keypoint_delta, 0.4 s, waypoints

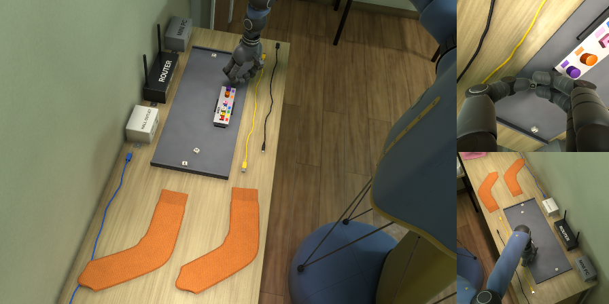R 135 1066 1182, -6 100 3, -87 -4 -49, 5, tips 0 -16 159, 15 9 159, -15 15 161. Camera 1098, 6 79 62, 100 -8 0

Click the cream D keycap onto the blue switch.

R506475463448492517474493506t500504498i500500501m500496498
